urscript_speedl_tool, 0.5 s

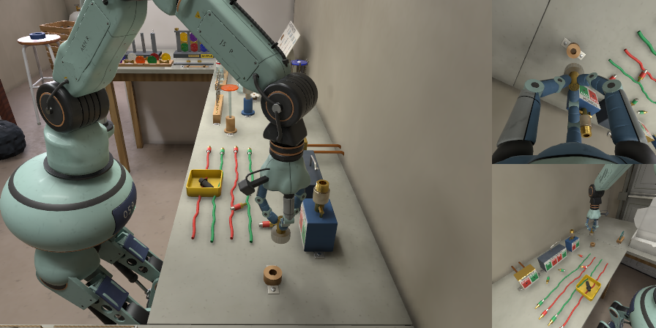R 73 458 546, 1 100 0, -13 0 99, 12, tips 0 -14 145, 13 7 145, -13 7 145. Camera 618, 0 52 86, 100 0 0

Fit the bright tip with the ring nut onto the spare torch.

speedl(in_tool([-0.042, 0.036, -0.098, 0.00, 0.01, -0.60]), a=5)
rq_move(255)
set_thumb([0.000, 0.000, 0.000])
set_index([0.002, 0.002, 0.000])
set_middle([0.000, 0.002, 0.002])
